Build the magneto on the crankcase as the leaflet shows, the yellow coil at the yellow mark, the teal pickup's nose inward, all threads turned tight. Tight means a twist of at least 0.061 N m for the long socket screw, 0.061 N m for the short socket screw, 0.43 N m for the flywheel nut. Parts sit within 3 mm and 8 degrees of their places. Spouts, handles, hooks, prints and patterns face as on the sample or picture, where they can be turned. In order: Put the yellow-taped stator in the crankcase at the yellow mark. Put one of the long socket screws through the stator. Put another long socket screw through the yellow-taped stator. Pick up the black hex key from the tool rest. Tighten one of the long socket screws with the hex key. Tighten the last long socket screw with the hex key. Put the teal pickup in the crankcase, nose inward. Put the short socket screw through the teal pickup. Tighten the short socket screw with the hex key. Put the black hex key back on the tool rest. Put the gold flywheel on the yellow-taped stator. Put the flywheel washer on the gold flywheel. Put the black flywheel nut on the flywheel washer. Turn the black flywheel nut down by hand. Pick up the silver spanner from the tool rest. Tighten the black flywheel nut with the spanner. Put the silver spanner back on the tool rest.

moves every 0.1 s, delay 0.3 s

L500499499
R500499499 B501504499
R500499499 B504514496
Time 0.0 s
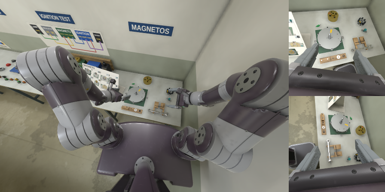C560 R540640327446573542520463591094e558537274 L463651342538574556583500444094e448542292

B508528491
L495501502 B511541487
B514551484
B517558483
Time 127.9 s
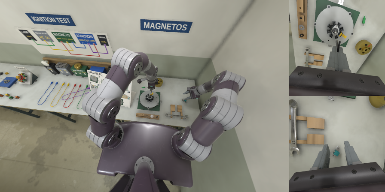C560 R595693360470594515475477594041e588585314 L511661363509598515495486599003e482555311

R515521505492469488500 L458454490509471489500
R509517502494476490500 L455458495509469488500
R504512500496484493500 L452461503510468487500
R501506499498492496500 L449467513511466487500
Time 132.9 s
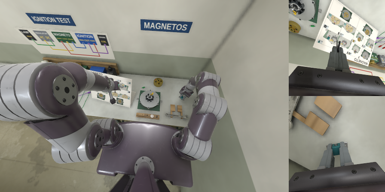C560 R585704363491599493442500581019e575594325 L449638345495587550400500491003e456535271

R444492499500521501500
R439495500500522500500
R437497501500524500500
R439501500500524500500
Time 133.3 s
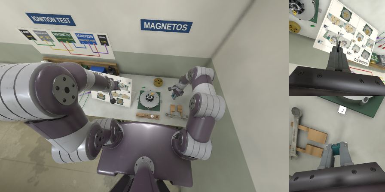C560 R563700363489599496469500595019e562586325 L449638345495587550400500491003e456535271

R444505500500522501500
R457507499500516501500
R472507499500511501500
R487504500
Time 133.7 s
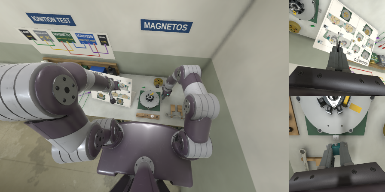C560 R538700363489599500501500600019e547585326 L450638345496587550400500491003e456535271

R496501500500502501500
hold
hold
hold
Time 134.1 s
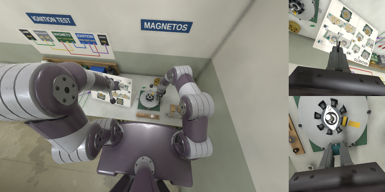C560 R531703363488599501511500599019e542587326 L450638345496587550400500491003e456535271

hold
R499502498501500500500
R497504498502500499500
R498507498
R499508499501500500500
R500510499
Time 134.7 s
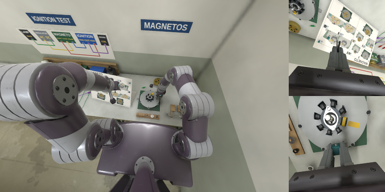C560 R530703363488599501512500599019e542587326 L450638345496587550400500491003e456535271

R501510499
R501507499
R500504499
R500505499
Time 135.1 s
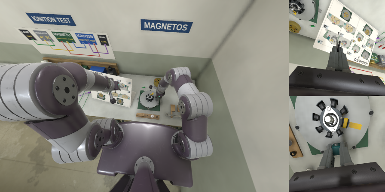C560 R530707363488599502512499599019e542591327 L450638345496587550400500491003e456535271

hold
hold
R500501499
R500498499
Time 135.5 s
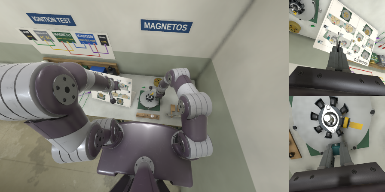C560 R530708364488599504512497599019e542591328 L450638345496587550400500491003e456535272

R500494499
R500491499
hold
R500497498
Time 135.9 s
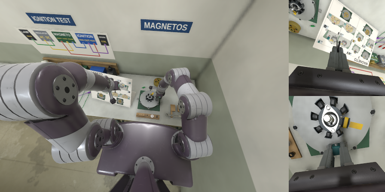C560 R530707363488599503512499599019e541590327 L450638345496587550400500491003e456535271

hold
hold
hold
hold
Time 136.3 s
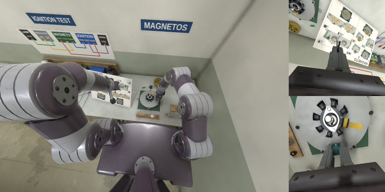C560 R530706363488599503512499599019e542589327 L450638345496587550400500491003e456535272

hold
R501498498
hold
R501499499
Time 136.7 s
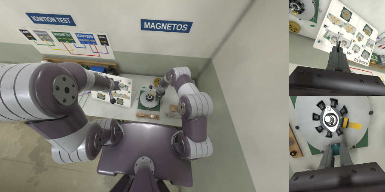C560 R530706363488599503512499599019e542589327 L450638345496587550400500491003e456535271

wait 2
R499501500
R499504500
R499505499
R500505499
